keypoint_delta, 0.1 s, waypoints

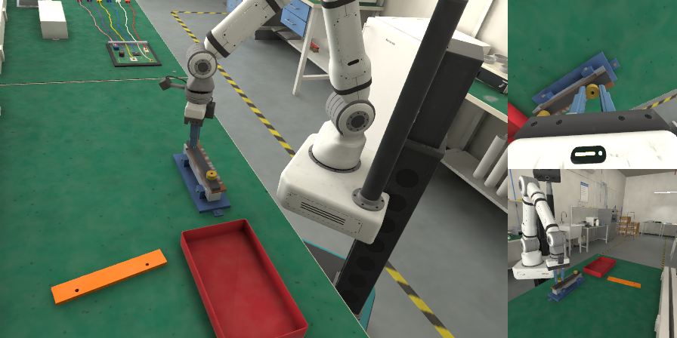R -73 594 923, -1 100 0, 5 0 100, 24. Base. Camera 689, 9 59 81, 99 -15 0

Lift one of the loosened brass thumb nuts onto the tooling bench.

R481488492498500524503500475 B500500500
